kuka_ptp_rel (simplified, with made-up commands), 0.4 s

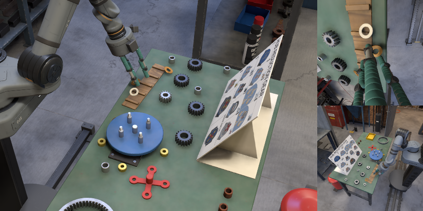R joints -30 -47 33 121 -60 31 172, 380 410 27, 38 6 -92, -75 -56 -35, 42. Torso joints 752. Base. Camera 863 -792 1135, -23 68 -70, 94 35 3

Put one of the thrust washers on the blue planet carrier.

PTP_REL {A1 -0.80, A2 0.68, A3 -2.10, A4 0.58, A5 1.93, A6 1.16, A7 -2.72}
GRIP(31.7)
